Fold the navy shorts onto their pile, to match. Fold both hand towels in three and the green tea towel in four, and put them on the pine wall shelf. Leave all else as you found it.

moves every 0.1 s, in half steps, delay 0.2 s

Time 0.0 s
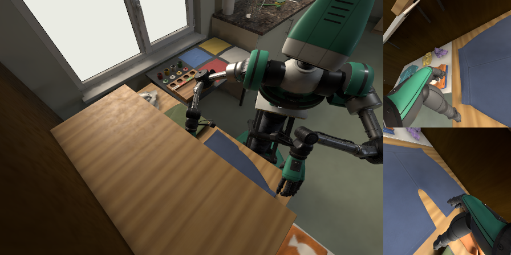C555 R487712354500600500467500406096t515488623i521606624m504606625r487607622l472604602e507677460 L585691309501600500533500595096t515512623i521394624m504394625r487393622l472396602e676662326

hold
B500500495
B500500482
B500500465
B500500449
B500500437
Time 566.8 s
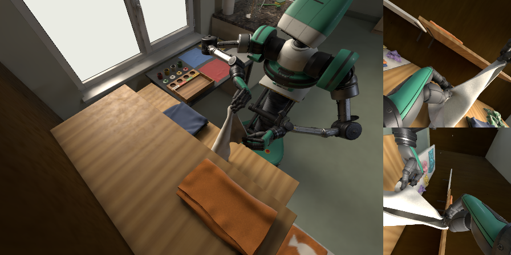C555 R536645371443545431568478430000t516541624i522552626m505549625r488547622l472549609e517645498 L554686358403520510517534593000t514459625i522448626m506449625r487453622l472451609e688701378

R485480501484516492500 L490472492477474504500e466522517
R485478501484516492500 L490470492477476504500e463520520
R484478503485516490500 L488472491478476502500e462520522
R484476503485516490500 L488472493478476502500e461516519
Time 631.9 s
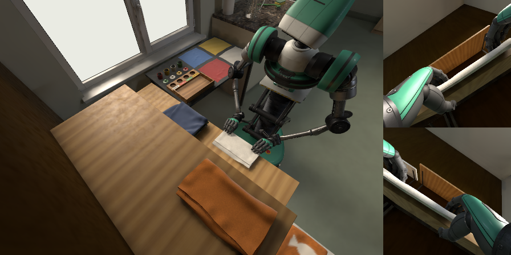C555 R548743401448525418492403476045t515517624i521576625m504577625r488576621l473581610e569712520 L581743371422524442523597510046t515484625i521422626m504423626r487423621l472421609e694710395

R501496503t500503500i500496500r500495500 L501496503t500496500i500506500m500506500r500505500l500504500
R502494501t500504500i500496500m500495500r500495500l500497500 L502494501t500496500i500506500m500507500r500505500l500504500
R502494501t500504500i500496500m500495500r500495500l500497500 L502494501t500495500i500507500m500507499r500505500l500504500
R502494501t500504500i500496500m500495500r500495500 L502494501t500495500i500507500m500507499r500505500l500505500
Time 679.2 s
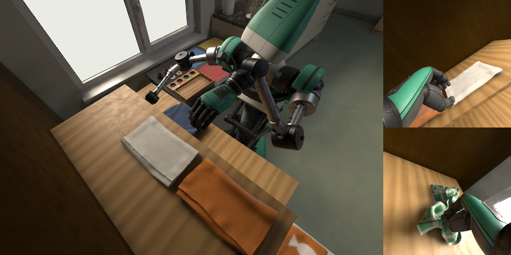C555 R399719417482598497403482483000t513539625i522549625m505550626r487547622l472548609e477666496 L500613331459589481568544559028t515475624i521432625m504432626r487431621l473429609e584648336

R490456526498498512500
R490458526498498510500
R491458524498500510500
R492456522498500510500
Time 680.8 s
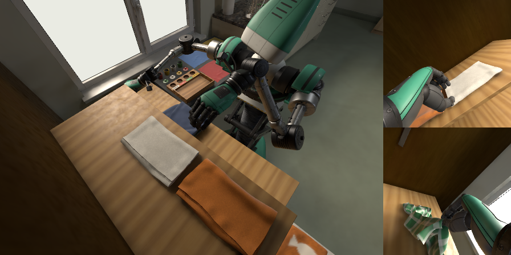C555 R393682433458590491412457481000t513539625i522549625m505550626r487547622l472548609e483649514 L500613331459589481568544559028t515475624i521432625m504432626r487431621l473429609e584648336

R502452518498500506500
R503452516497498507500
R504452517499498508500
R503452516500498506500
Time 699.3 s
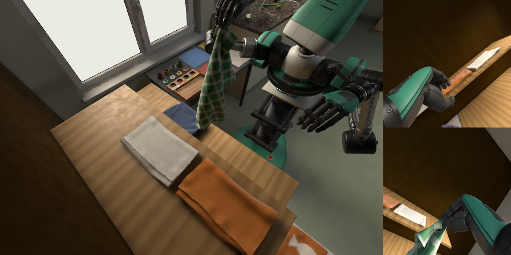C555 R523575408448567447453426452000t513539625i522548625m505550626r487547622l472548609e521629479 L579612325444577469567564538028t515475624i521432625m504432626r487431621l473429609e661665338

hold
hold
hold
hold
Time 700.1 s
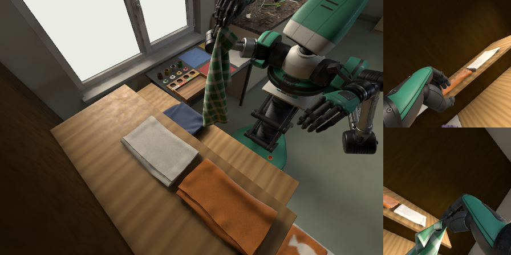C555 R524575408448567447453426452000t513539625i522548625m505550626r487547622l472548609e521629479 L579612325444577469567564538028t515475624i521432625m504432626r487431621l473429609e661665338

hold
hold
hold
hold
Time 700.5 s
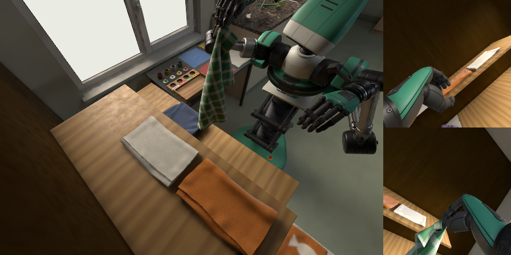C555 R524575408448567447453426452000t513539625i522548625m505550626r487547622l472548609e521629479 L579612325444577469567564538028t515475624i521432625m504432626r487431621l473429609e661665338

hold
hold
hold
hold
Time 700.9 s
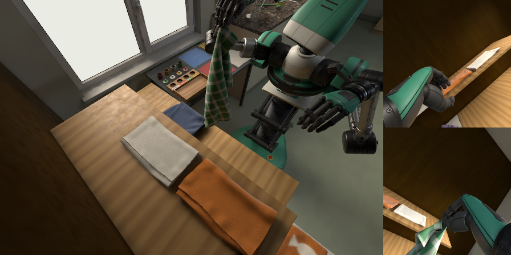C555 R523575408448567447453426452000t513539625i522548625m505550626r487547622l472548609e521629479 L579612325444577469567564538028t515475624i521432625m504432626r487431621l473429609e661665338

hold
hold
hold
hold
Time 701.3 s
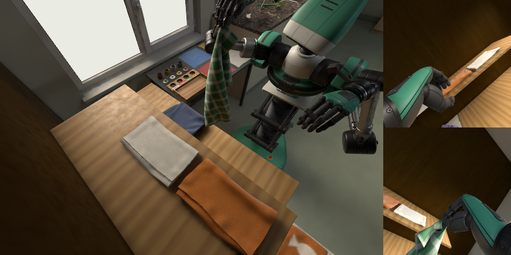C555 R523575408448567447453426452000t513539625i522548625m505550626r487547622l472548609e521629479 L579612325444577469567564538028t515475624i521432625m504432626r487431621l473429609e661665338

hold
hold
hold
hold
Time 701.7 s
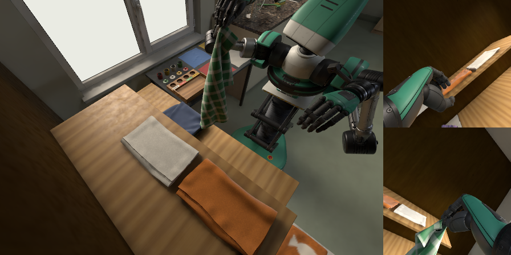C555 R523575408448567447453426452000t513539625i522548625m505550626r487547622l472548609e521629479 L579612325444577469567564538028t515475624i521432625m504432626r487431621l473429609e661665338

hold
hold
hold
hold
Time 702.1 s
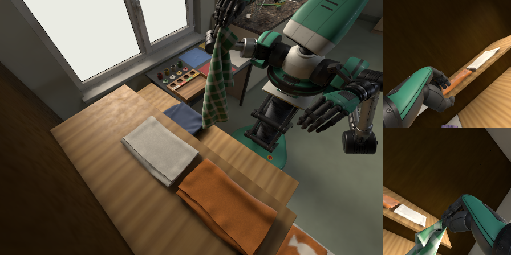C555 R523575408448567447453426452000t513539625i522548625m505550626r487547622l472548609e521629479 L579612325444577469567564538028t515475624i521432625m504432626r487431621l473429609e661665338

hold
hold
hold
hold
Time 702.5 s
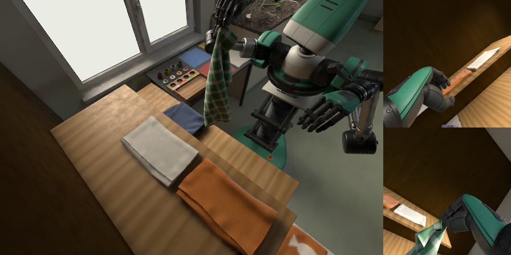C555 R523575408448567447453426452000t513539625i522548625m505550626r487547622l472548609e521629479 L579612325444577469567564538028t515475624i521432625m504432626r487431621l473429609e661665338

hold
hold
hold
hold
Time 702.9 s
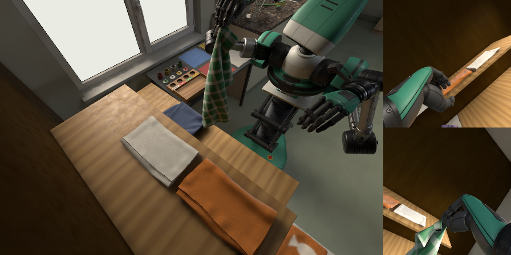C555 R523575408448567447453426452000t513539625i522548625m505550626r487547622l472548609e521629479 L579612325444577469567564538028t515475624i521432625m504432626r487431621l473429609e661665338

hold
hold
hold
hold
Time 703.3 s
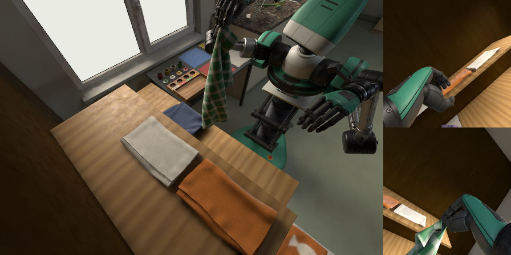C555 R523575408448567447453426452000t513539625i522548625m505550626r487547622l472548609e521629479 L579612325444577469567564538028t515475624i521432625m504432626r487431621l473429609e661665338

hold
hold
hold
hold
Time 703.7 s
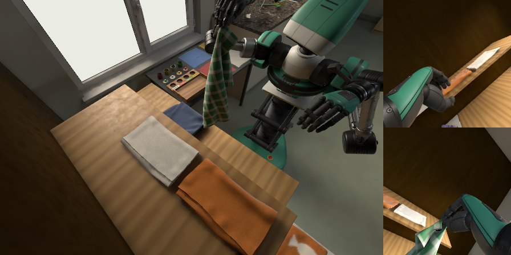C555 R523575408448567447453426452000t513539625i522548625m505550626r487547622l472548609e521629479 L579612325444577469567564538028t515475624i521432625m504432626r487431621l473429609e661665338

hold
hold
R501500492 L500502500503500503500
R502500484 L500506500506498507500
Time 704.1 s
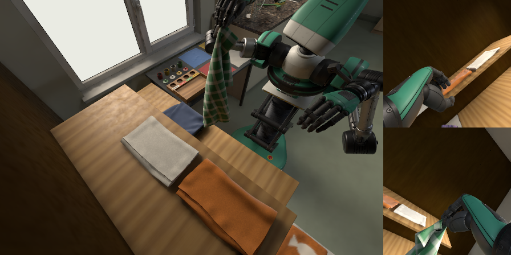C555 R523575408448567447453426452000t513539625i522548625m505550626r487547622l472548609e521629479 L579612325444577469567564538028t515475624i521432625m504432626r487431621l473429609e661665338

R504500472501498498500 L500510500512496509500
R504500461501496498500 L500514500515496512500
R505500453503496499500 L499516502520496516500
R504502448503496499500 L499518502521494518500
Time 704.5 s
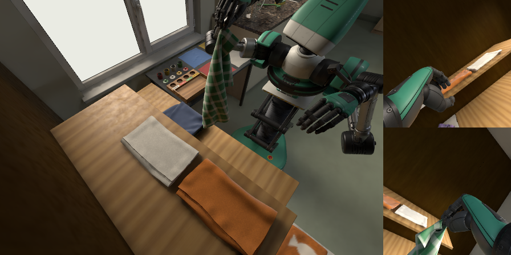C555 R524575402449568447453426451000t513539625i522548625m505550626r487547622l472548609e522629476 L579615325439575474561565545028t515475624i521432625m504432626r487431621l473429609e661669339

R505504446501496498500 L497520503523494519500
R505508446501496498500 L497520503523494519500
R504508448501496498500 L496520505523494519500
R504508450501496498500 L496520505523494519500
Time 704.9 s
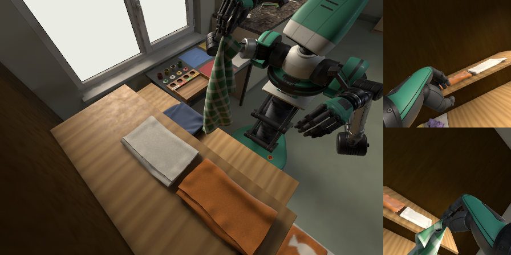C555 R525576392451569447453428449000t513539625i522548625m505550626r487547622l472548609e523628469 L578618326431570481551565556028t515475624i521432625m504432626r487431621l473429609e661676342

R505510453501496498500 L495522507521494518500
R504510455500496500500 L495522507521494518500
R503510456500496500500 L495520507523494519500
R503512456501496498500 L493520506523496519500
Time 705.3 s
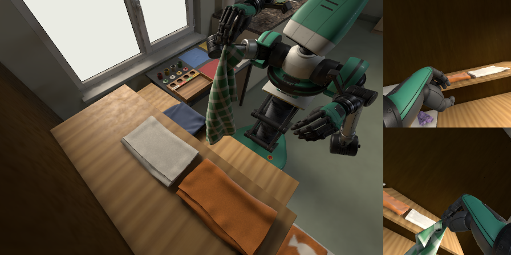C555 R526578382453570446454429447000t513539625i522548625m505550626r487547622l472548609e524628463 L577622327423562488540562568028t515475624i521432625m504432626r487431621l473429609e661684346

R503514458503496499500 L493522508523494517500
R503514458503496499500 L493522508521494518500
R503512463501496498500 L495522509521494518500
R503514463501496496500 L495522509523494519500
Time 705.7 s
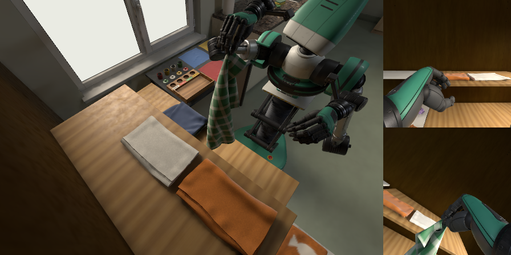C555 R526581374455571446455430445000t513539625i522548625m505550626r487547622l472548609e525629459 L575626329415553494529555578028t515475624i521432625m504432626r487431621l473429609e659692353

R503518465503496497500 L494520511523494519500
R503522465503496497500 L491522512523494519500
R502526467503498497500 L491522514521494518500
R502528467503498497500e503504493 L491522514521494518500
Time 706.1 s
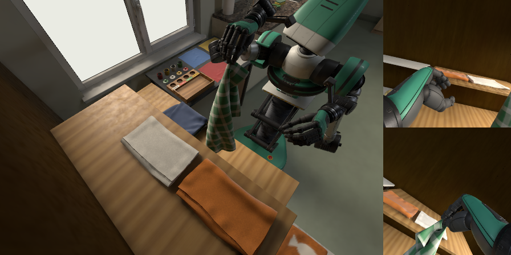C555 R527585366458574447455432442000t513539625i522548625m505550626r487547622l472548609e527630455 L574630331409541498519545587028t515475624i521432625m504432626r487431621l473429609e657699361

R501532468503498497500e501508492 L490522515523494519500e502526535
R500534470503496497500 L489520517523494519500e513520522
R501540468503496497500 L489524517523494519500e520518516
R501540468503498497500 L489522517521494518500e518516520
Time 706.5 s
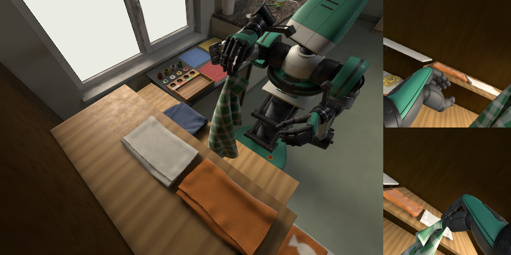C555 R527592359461576448454435440000t513539625i522548625m505550626r487547622l472548609e527632452 L571634334404529500509533594028t515475624i521432625m504432626r487431621l473429609e657705368

R502544471503498497500 L489522519521496518500e516516521
R502544473505496498500 L488520521523496519500e514514520
R501548475505496498500 L487522523523494519500e513514522
R500550477503498497500 L487520523521494518500e511512521
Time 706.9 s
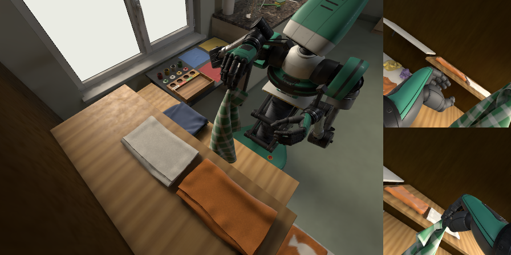C555 R528601353463578450454438437000t513539625i522548625m505550626r487547622l472548609e527636451 L569638338401515500502518598028t515475624i521432625m504432626r487431621l473429609e661708372

R501546479503498497500 L486520520520496516500e509510516
R500540483503498497500 L489518519518496515500e509506510
R500530487 L490514515513496511500e504506512
R501522492501498498500 L494508511510498508500
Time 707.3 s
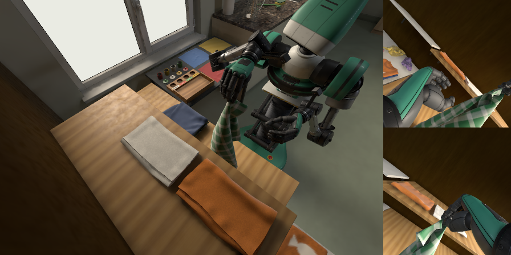C555 R528610349466580451454440434000t513540625i522548625m505550626r487547622l472548609e527640450 L566642342400504497497504600028t515475624i521432625m504432626r487431621l473429609e663711375

L498504506
R500504500
hold
hold
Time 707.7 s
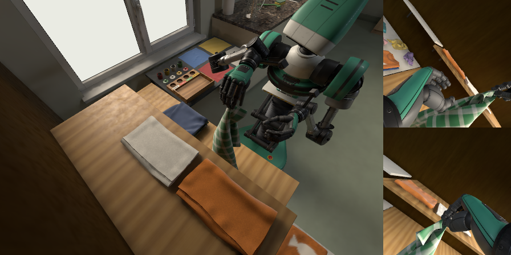C555 R528614348467581451454441434000t513540625i522548625m505550626r487547622l472548609e527642450 L565643344400500496496500600028t515475624i521432625m504432626r487431621l473429609e663711378

hold
hold
hold
hold
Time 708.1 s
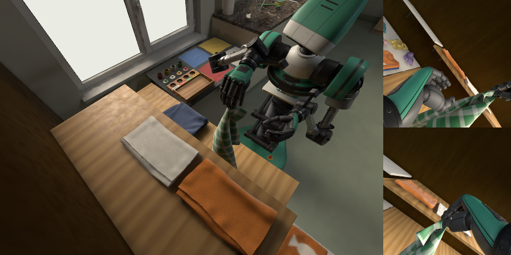C555 R528614348467581451454441434000t513540625i522548625m505550626r487547622l472548609e527642450 L565643343400500496496500600028t515475624i521432625m504432626r487431621l473429609e663711378

hold
hold
hold
hold
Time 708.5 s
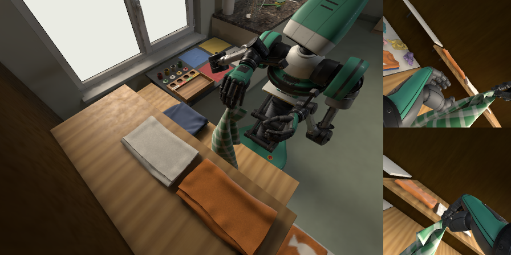C555 R528614348467581451454441434000t513540625i522548625m505550626r487547622l472548609e527642450 L565643343400500496496500600028t515475624i521432625m504432626r487431621l473429609e663711378

hold
hold
hold
hold
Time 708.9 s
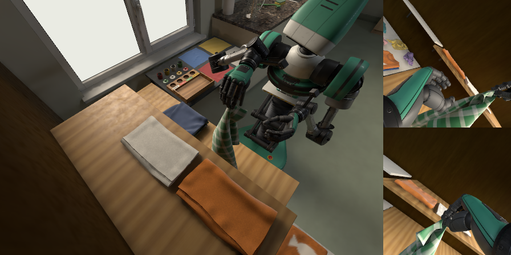C555 R528614348467581451454441434000t513540625i522548625m505550626r487547622l472548609e527642450 L565643343400500496496500600028t515475624i521432625m504432626r487431621l473429609e663711378

hold
hold
hold
hold
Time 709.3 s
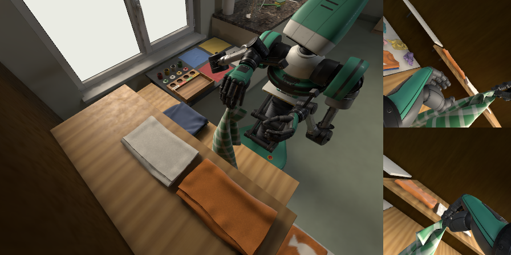C555 R528614348467581451454441434000t513540625i522548625m505550626r487547622l472548609e527642450 L565643343400500496496500600028t515475624i521432625m504432626r487431621l473429609e663711378

hold
hold
hold
hold
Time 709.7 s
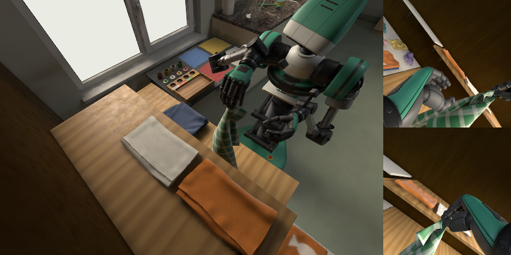C555 R528614348467581451454441434000t513540625i522548625m505550626r487547622l472548609e527642450 L565643343400500496496500600028t515475624i521432625m504432626r487431621l473429609e663711378

hold
hold
hold
hold
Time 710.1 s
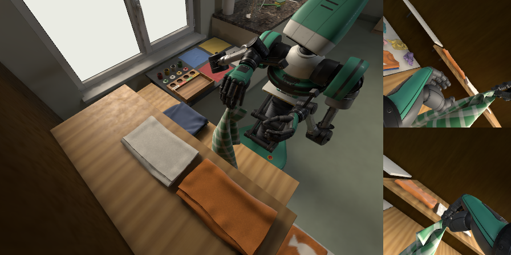C555 R528614348467581451454441434000t513540625i522548625m505550626r487547622l472548609e527642450 L565643343400500496496500600028t515475624i521432625m504432626r487431621l473429609e663711378

hold
hold
hold
hold
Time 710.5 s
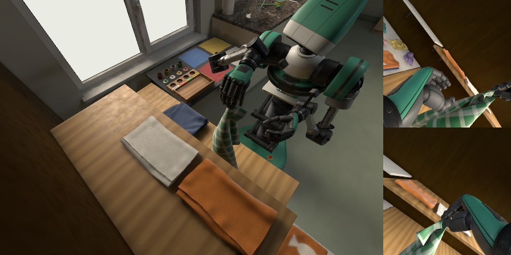C555 R528614348467581451454441434000t513540625i522548625m505550626r487547622l472548609e527642450 L565643343400500496496500600028t515475624i521432625m504432626r487431621l473429609e663711378

hold
hold
hold
hold
hold
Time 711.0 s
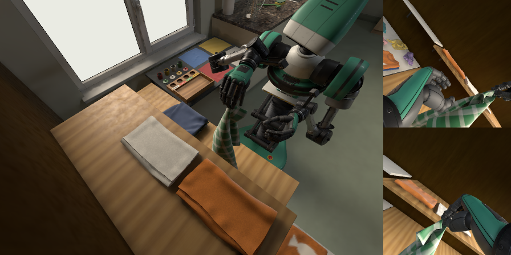C555 R528614348467581451454441434000t513540625i522548625m505550626r487547622l472548609e527642450 L565643343400500496496500600028t515475624i521432625m504432626r487431621l473429609e663711378

R500502500503502499500 L501502503496498499500t500501500i500498500m500498499r500499500l500498500
R498506499503502497500 L500504504491498496500
R497510497504504495500 L504506506485496494500m500498500l500499500
R495514496507504494500 L505508508479496492500
R495518496507506492500 L505512510473494492500
